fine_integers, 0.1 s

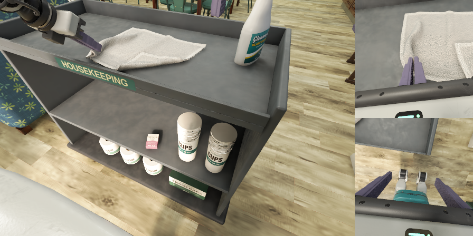R 372 21 1088, 0 0 -100, 0 -100 0, 128. L 535 519 891, 70 7 -71, 10 -100 0, 5. Camera 142 35 1140, 62 30 -72, 43 -90 0
37204,2139,108819,-31407,6,-7,12800,53475,51896,89101,-28647,-1411,-11817,490

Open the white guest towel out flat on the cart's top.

37199,2130,108828,-31409,7,-5,12800,53644,53634,88901,-28648,-1432,-11810,664
